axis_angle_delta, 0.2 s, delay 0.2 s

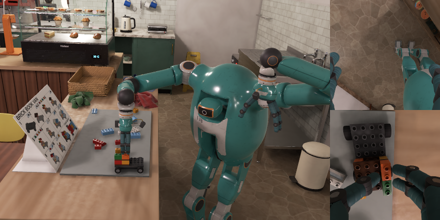R 544 -140 117, 10 10 -99, 66 73 14, 17, tips 0 -16 145, 12 19 147, -12 19 147. L 285 319 341, 0 0 -100, 0 -100 0, 126, tips 0 75 145, 12 -74 147, -12 -74 147. Base. Camera 1292 769 807, -68 -62 -39, -69 72 5

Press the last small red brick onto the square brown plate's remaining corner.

right position: -0.6 -8.1 1.2; rotation: -0.74 0.65 0.18 2.8; gripper: 2.4; thumb: 0.0 -0.5 0.1; index: 0.0 0.2 0.0; middle: 0.0 0.2 0.0
left position: 0.1 0.0 -0.1; rotation: -0.04 1.00 0.03 0.1
base: 0.0 0.0 0.0
